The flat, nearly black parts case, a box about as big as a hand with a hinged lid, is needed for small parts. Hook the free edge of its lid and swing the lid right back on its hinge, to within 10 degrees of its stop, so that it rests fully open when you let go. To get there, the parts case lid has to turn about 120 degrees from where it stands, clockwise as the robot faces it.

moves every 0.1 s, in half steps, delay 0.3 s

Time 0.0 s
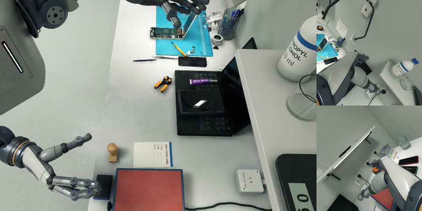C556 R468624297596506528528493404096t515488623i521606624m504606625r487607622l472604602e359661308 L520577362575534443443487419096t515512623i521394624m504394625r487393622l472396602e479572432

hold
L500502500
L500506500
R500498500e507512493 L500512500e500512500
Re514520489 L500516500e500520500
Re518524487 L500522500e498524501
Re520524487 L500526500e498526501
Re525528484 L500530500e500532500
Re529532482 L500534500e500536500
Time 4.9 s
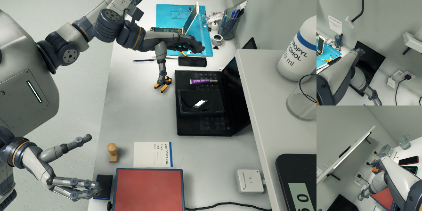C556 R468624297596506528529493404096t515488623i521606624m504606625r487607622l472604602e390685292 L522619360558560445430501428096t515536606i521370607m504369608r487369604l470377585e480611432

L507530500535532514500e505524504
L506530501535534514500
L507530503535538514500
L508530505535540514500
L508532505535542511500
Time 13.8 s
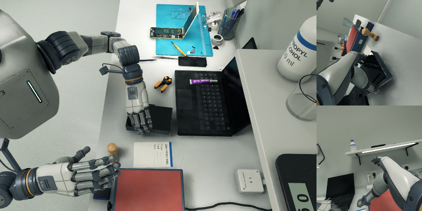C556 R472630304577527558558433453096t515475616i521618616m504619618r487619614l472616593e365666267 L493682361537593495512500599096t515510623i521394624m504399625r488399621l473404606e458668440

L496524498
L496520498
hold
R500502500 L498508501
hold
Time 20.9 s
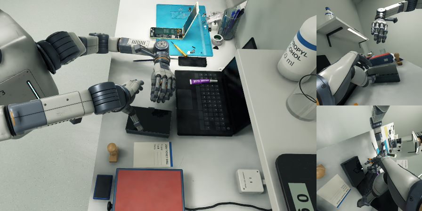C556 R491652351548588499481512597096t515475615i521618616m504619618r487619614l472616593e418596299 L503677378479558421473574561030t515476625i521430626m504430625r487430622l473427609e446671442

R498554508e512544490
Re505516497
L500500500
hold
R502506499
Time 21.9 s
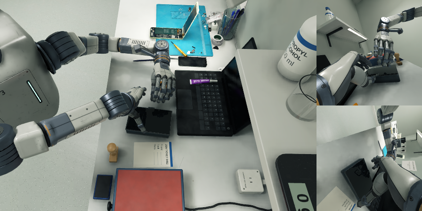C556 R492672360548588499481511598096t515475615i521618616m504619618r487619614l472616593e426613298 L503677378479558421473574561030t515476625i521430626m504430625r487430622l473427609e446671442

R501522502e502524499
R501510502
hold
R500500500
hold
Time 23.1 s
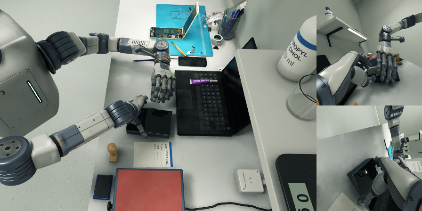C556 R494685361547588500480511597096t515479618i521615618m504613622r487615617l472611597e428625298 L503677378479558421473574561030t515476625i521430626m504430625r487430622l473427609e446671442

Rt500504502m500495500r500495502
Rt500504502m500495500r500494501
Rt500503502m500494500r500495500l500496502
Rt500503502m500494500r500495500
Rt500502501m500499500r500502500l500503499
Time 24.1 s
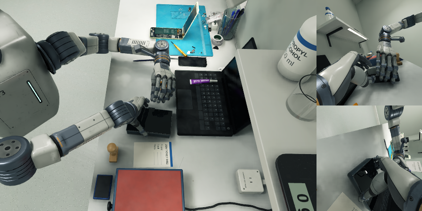C556 R494685361548588500480511597096t515487622i521618616m504601625r488604622l472602604e428625298 L503677378479558421473574561030t515476625i521430626m504430625r487430622l473427609e446671442

hold
Ri500484506
Rt502540503i501502498m500480499r500507499l499506497
R502504499502500499500i502505496m500481499r499514496l498507496
Ri503505496m500480499r498514496l497504497
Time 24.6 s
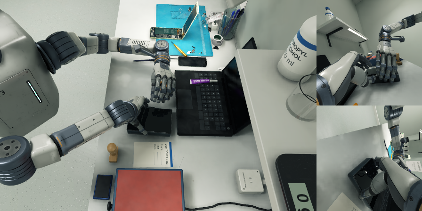C556 R494684361547588500481511598096t514490623i520611620m504602625r488601622l472600605e428624298 L503677378479558421473574561030t515476625i521430626m504430625r487430622l473427609e446671442

Rt502535502i505507495m501475499r498514494l496504497
Rt502532503i507513493m501472500r498513494l496506496
Ri507512493r499510495l496508494
Ri501512491r500507497l497507494
Ri497509492r500505498l498507494
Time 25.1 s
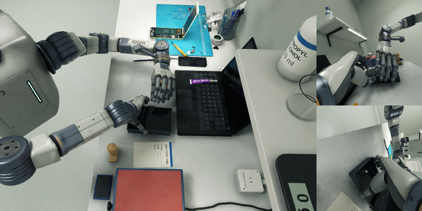C556 R494684361548588499481511598096t514495625i523619614m504606624r486616617l469605601e428624298 L503677378479558421473574561030t515476625i521430626m504430625r487430622l473427609e446671442

Ri497508493r500504498l498508493
hold
hold
R498508501 L501520490500496500500
R498510501 L499536479500492500500
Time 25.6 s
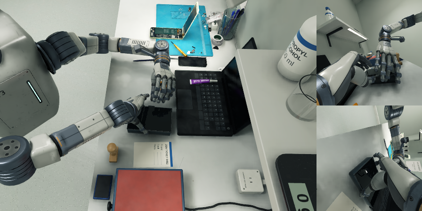C556 R494684361548588499481511597096t514495625i526637602m504606624r485629611l464618591e428624298 L503677378479558421473574561030t515476625i521430626m504430625r487430622l473427609e446671442

R498512501e501520497 L497530473e490512492
R500514500e501526497 L500514474e498504497
R500516500e501524497 L501506478e502502499
Re502524499 L500502486
R499516503
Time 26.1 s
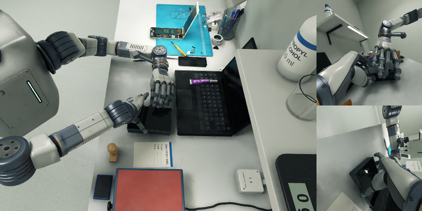C556 R494684361548587499481511598096t513495624i526639600m503607624r485630610l463621589e428625297 L503681375481558420471574560030t515476625i521430626m504430625r487430622l473427609e444674440

R499516503
L497504492498500501500
Lt501497500
L498504494t501496500
L500500496
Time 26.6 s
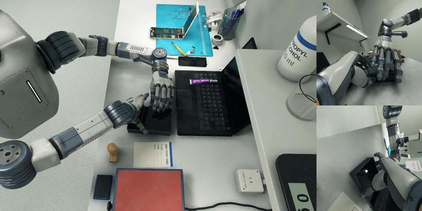C556 R494685360549587499482511598096t513494624i526639600m503606624r485630610l463621589e428628297 L503682372482558421471574561033t514479625i521430626m504430625r487430622l473427609e445674440

L499494498t501495500
L499488498t502495499
L500484496t502493499
L500482493t503492499
L500480493
L501480494t505487498
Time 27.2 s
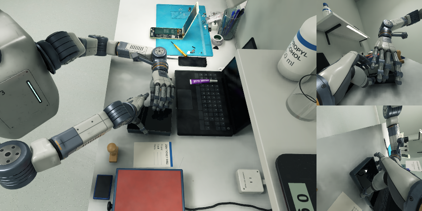C556 R494685360549587499482511598096t513494624i526639600m503607624r485630610l463621589e428628296 L503681372482558421471574561035t513480625i521430626m504430625r487430622l473427609e445673441

L501482494t506484498
Ri499499500r500501499l498503496 L500486496t506483498
Lt506483497
Rr500501500l499503496 Lt504487497
Rl499503496
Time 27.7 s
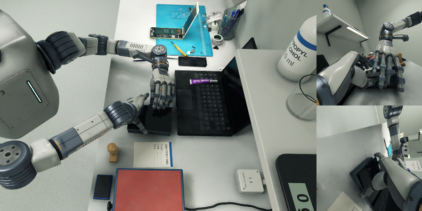C556 R494685360549587499482511598096t513494624i526639600m503606624r485630610l463621588e428628296 L503677371482558421471574561037t513482625i521430626m504430625r487430622l473427609e445673441

Ri501499502l499503496
R498514504t502503501i497482515m501502500r503488504l509496505 L501496497t502494499
R498510504t502481491i497489509m501501500r503482508l510489511 L501494490t502495499
R499506503t502489495i498491506m501499500l508488512e500512500 L499490484t502495499
R502502499t501494497i500500499e502518499 L499490487
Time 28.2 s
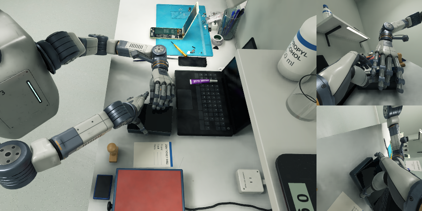C556 R494685360549587499482511598096t513493624i524639600m503607624r485631610l462624585e428628297 L503677371482558420471574560027t516472623i521430626m504430625r487430622l473427609e445673441

R502498499t499502501i501500500m500497501r500496502l501495504e500512500 L499494491t502498500
Rt498503501i501498502m500497501r500497502l500496503 L498498494t501500501
Rt499503501i500497503m500497501r500497502l500497502 L498498494t500501501
Ri500496503r500497501l500497502 L500500493t500502501
R497488499t500501500i499497503m500498500r500497501 L500500493t500502500
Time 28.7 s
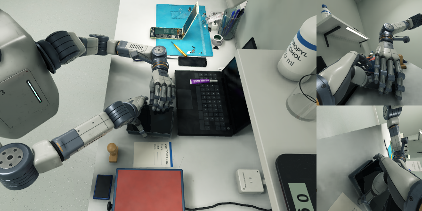C556 R494685361548588500481510598096t515480618i522629607m504605625r488613619l472610598e428630296 L503675368481557420471574560025t517471623i521430626m504430625r487430622l473427609e446672441

R487456491t500499500i499497503l500498501e490490480 L500500496t500502500
R476426480r500498501e480474465 Lt499502500
R468420464t501494498i500493505m500514494r500511493l500509493e471460454 Lt499502500
R465428451t500495497l500510492e467462452
R461436442l500508494 Lt499501500
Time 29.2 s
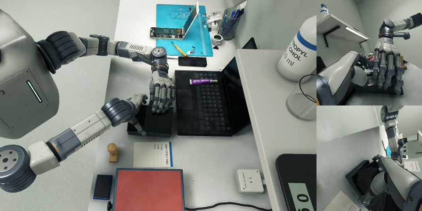C556 R492678359548588500481510598096t514481618i521625612m504601625r488608620l472606601e427629295 L503675366481557420471574560029t516474624i521430626m504430625r487430622l473427609e446673441

R458444434t500499499m500507497 L500496496504498500500
R459450431 L499478484517496497500
R458454427 L498464475527494495500
R456458423 L496464472532492494500e521440534
R459462424 L496470472532492494500e525440529
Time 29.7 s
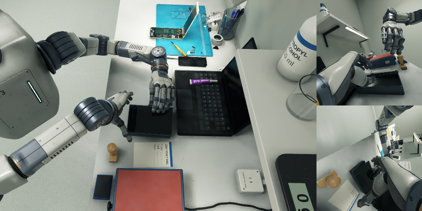C556 R481660345548587500481511598096t515475616i521618616m504618619r488620613l472616593e417620281 L503674366482559421470573562031t515476624i521430626m504430625r487430622l473427609e446673441

R458464422 L495472470532494494500e533450515
R458468422 L496474467532494494500e538460504
R458470418 L497476462533492496500e550462497
R459472420499500503500 L497478462533492496500e557458492
R459474420 L498482459531492497500e562452487
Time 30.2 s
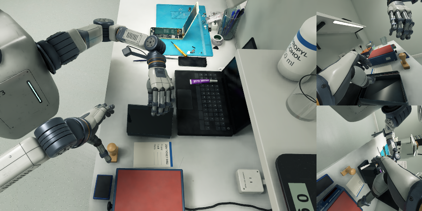C556 R470649324549587500480511597096t515475616i521618616m504619618r488620613l472616593e401617268 L502666359490581442470553579031t515476624i521430626m504430625r487430622l473427609e452659448

R464476428 L498486459531492497500e568448476
R479488459 L498490459531492497500
L497496457531492497500
L497500454532492499500
L498504452532492499500
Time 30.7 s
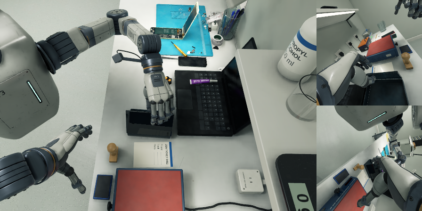C556 R459642304548588500480511597096t515475616i521618616m504619618r488620613l472616593e386617261 L502662349497595469466528590031t515476624i521430626m504430625r487430622l473427609e468647445

L498508452532492499500
R500500500 L496512456528494499500
L497514462523498499500
L497512469519500500500
L497510473516500499500
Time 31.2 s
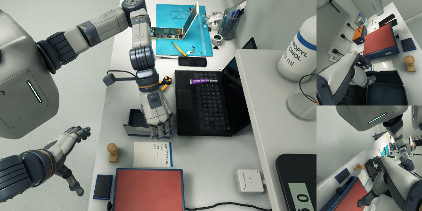C556 R459642304548588500480511597096t515475616i521618616m504619618r488620613l472616593e385617261 L501663338500600499460501592031t515476624i521430626m504430625r487430622l473427609e486625430

L499510479512498500500
hold
hold
hold
hold
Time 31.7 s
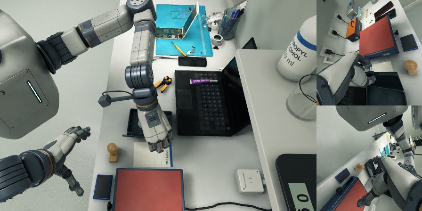C556 R459642304548588500480511597096t515475616i521618616m504619618r488620613l472616593e385617261 L500666331500599514459487590031t515476624i521430626m504430625r487430622l473427609e492613415

L501460497
L498426497499502498500
L497432507495510492500
L498460523490516485500
L499478536485520481500
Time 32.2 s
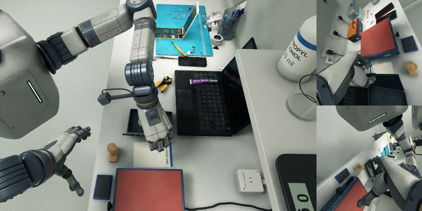C556 R459642304548588500480511597096t515475616i521618616m504619618r488620613l472616593e385617261 L500661331500599513459488590031t515476624i521430626m504430625r487430622l473427609e492612414

L498488542484522479500
L499496548484524479500
L500500557484526479500
L500506559483524480500
L499514558484524479500
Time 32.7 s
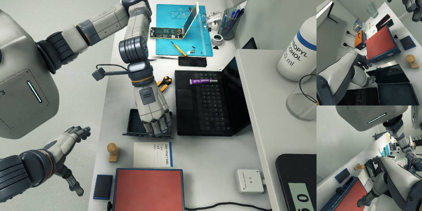C556 R459642304548588500480511597096t515475616i521618616m504619618r488620613l472616593e385617261 L500652338517599501474504597031t515476624i521430626m504430625r487430622l473427609e488617425

L498524560484524479500
L497536566485524481500e409616536
L495550571485524481500e388614526
L493562568486522478500e379602510
L494566558484524479500
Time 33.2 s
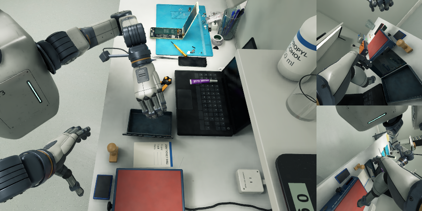C556 R459642304548588500480511597096t515475616i521618616m504619618r488620613l472616593e385617261 L501655353534592479499523597031t515476624i521430626m504430625r487430622l473427609e473645441

L497566547485522481500
L497574537493514488500
L497580528498506494500
L499566517
L501548509
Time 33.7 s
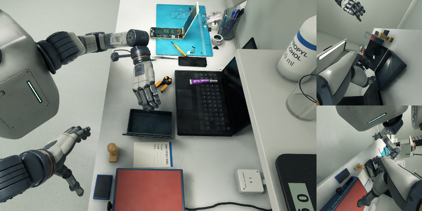C556 R459642304548588500480511597096t515475616i521618616m504619618r488620613l472616593e385617261 L500671368543580458523535591031t515476624i521430626m504430625r487430622l473427609e444671443

L500534504
L499524503
L500514500
hold
L500500500
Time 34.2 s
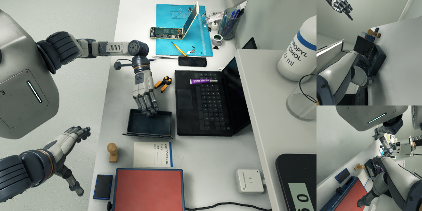C556 R459642304548588500480511597096t515475616i521618616m504619618r488620613l472616593e385617261 L499685371544579458525534590031t515476624i521430626m504430625r487430622l473427609e433677439

hold
Lt501495500i500506500m500505500r500505500l500505500
L501502502
L501504502t500495500i500506500m500505500r500505500l500505500
Lt500496500i500506500m500505500r500505500l500505500
Lt500496500i500506500m500505500r500505500l500505500
Lt500496500i500507500m500505500r500505500l500505500
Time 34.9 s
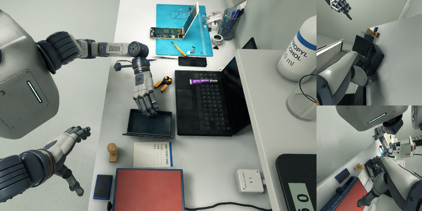C556 R459642304548588500480511597096t515475616i521618616m504619618r488620613l472616593e385617261 L499687371544580458525534591023t515472624i521435626m504434625r487433622l473431609e432677439

Lt500496500i500507500m500505500r500505500l500505500
Lt500496500i500507500m500505500r500505500l500505500
Lt500496500i500506499m500506500r500505500l500505500
Lt500496500i500502499m500506500r500505500l500505500
L500498500t501493498i500507498m500502499r500509500l500509500
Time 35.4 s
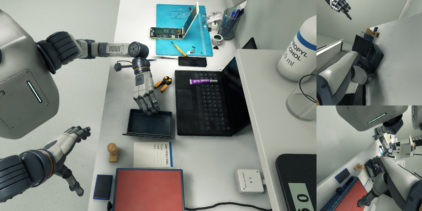C556 R459642304548588500480511597096t515475616i521618616m504619618r488620613l472616593e385617261 L499687371544580458525534591008t515466624i521444626m504442626r487441622l473439609e432677439

L508472505t502480492i499513495m500503497
L520440509t504470485i498520491m500506495
L540432518t505467483m500509495r502507496
L557442526500498500500i498518492m500510495r502508496
L570460532498494501500i498519491
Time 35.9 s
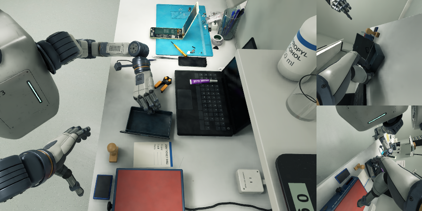C556 R459642304548588500480511597096t515475616i521618616m504619618r488620613l472616593e385617261 L500685372544580458525534591000t515463624i521450626m504446625r487450623l472450610e433677439

L576476535498494501500t504469484r501505497e554472506
L580486537500494500500m501507496e550472504
L580494537502494499500e549474500
L579504535499492498500e544478496
L579512535499492498500
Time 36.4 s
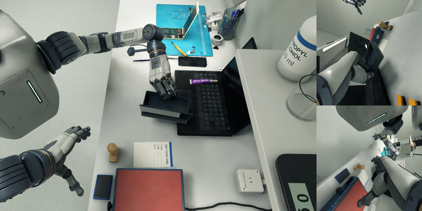C556 R459642304548588500480511597096t515475616i521618616m504619618r488620613l472616593e385617261 L513672378544580459523534591000t515462624i520450626m503448624r487453621l472451609e449670442

L572524532
L564536530
L544540522500498500500
L524534511i499520490r501503499
L508526505
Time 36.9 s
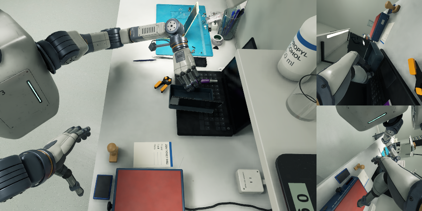C556 R459642304548588500480511597096t515475616i521618616m504619618r488620613l472616593e385617261 L537674388546580461518534592000t515461624i520450626m503449624r487453621l472451609e462664441

L501522502
L500512500
hold
hold
L500506500t502480492i499512495m501504498r500502499
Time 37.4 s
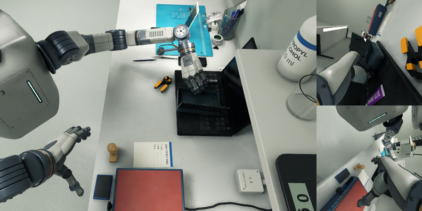C556 R459642304548588500480511597096t515475616i521618616m504619618r488620613l472616593e385617261 L543683391547580462517534592000t515461624i521450625m503448624r488453622l472451609e465664439

L500508500t500496499i500502499m500501500r500501500
Lt500502500i500498500m500498500r500498500l500498500
Lt500504500i500495501m500497500r500496500l500496500
Lt500507500i500490500m500492500r499490500l500492500
L498498501t500520500i499476500m500482500r500473500l499478501
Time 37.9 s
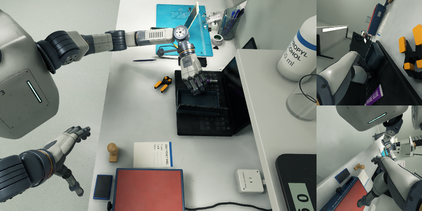C556 R459642304548588500480511597096t515475616i521618616m504619618r488620613l472616593e385617261 L543683391547579462517534592000t515462624i521449626m503447625r487452622l472451609e465664438

L493466504t500526500m500479500r501463498l498472501
L485432510t501527500i500483499m501485500r502479499l500478500
L470418516t501510500m501490500r501493500l501489499e488480519
L458424524t500499500r500502501l501495499e480486520
L448434530500500500500l501498499
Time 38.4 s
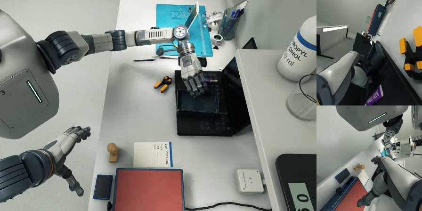C556 R459642304548588500480511597096t515475616i521618616m504619618r488620613l472616593e385617261 L543681392547580462517534592037t515480624i521427626m503429625r487424622l471429611e465664439

L440440533
L437446535t500498500
L435452539
L435458539
L436462538e474502512
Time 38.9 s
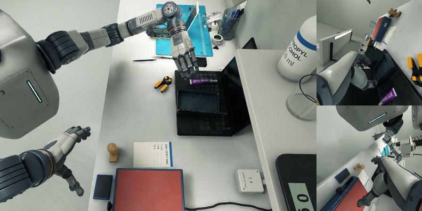C556 R459642304548588500480511597096t515475616i521618616m504619618r488620613l472616593e385617261 L531661399547580462517534592054t515488624i521419625m504419625r488418622l473417609e459662443

L458476524
hold
L500500500
hold
hold
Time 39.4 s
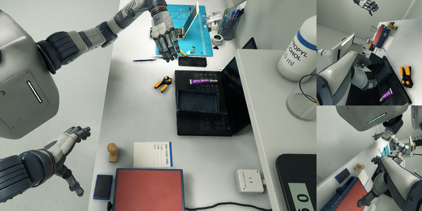C556 R458642304548588500480511597096t515475616i521618616m504619618r488620613l472616593e385618261 L515651408547580462517534593053t515487624i521419625m504419625r488418622l473417609e453663445

hold
hold
hold
hold
hold
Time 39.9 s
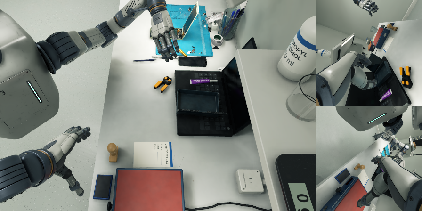C556 R459642304548588500480511597096t515475616i521618616m504619618r488620613l472616593e385617261 L515651408547580462517534592053t515487624i521419625m504419625r488418622l473417609e453663445

hold
hold
hold
hold
hold
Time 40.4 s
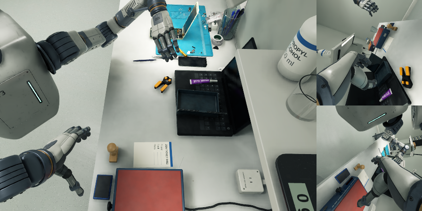C556 R459642304548588500480511597096t515475616i521618616m504619618r488620613l472616593e385617261 L515651408547580462517534592053t515487624i521419625m504419625r488418622l473417609e453663445

done
